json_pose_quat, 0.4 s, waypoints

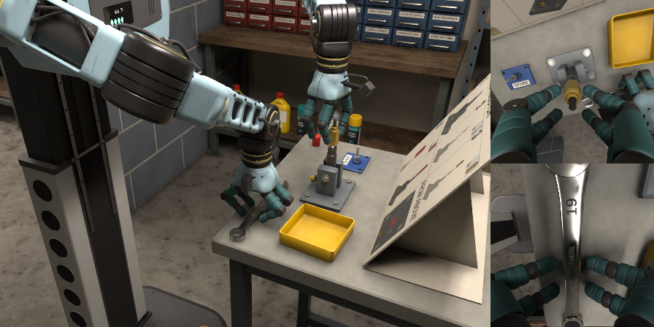R 366 12 -5, 0 0 -100, 100 -3 0, 29, tips 19 -22 109, 19 23 109, -19 23 109, -19 -23 109. L 458 155 145, 0 0 -100, -30 -95 0, 27, tips 19 21 131, 19 -22 132, -19 -21 131, -19 22 131. Base. Camera 682 -688 575, -38 77 -51, 90 43 -1
{"right": {"position": [0.366, 0.012, -0.005], "rotation": [0.001, -0.718, -0.696, -0.001], "gripper": 0.029, "thumb": [0.019, -0.022, 0.109], "index": [0.019, 0.023, 0.109], "middle": [-0.019, 0.023, 0.109], "ring": [-0.019, -0.023, 0.109]}, "left": {"position": [0.458, 0.155, 0.145], "rotation": [0.002, 0.989, -0.150, -0.001], "gripper": 0.027, "thumb": [0.019, 0.021, 0.131], "index": [0.019, -0.022, 0.132], "middle": [-0.019, -0.021, 0.131], "ring": [-0.019, 0.022, 0.131]}, "base": [0.000, 0.000, 0.000]}

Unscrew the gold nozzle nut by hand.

{"right": {"thumb": [0.019, -0.023, 0.109]}, "left": {"position": [0.472, 0.168, 0.144], "rotation": [0.003, 0.780, -0.626, -0.002]}}
